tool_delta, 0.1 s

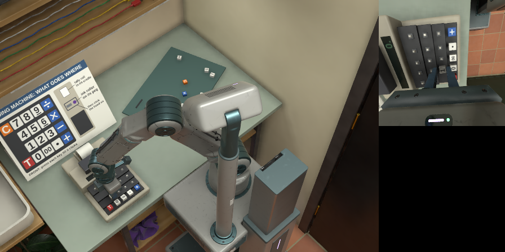R -327 1595 811, 0 100 0, 64 0 -77, 23. Base. Camera 1674, -2 82 57, 100 3 0

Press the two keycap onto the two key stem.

R531492474500500515500 B500500500
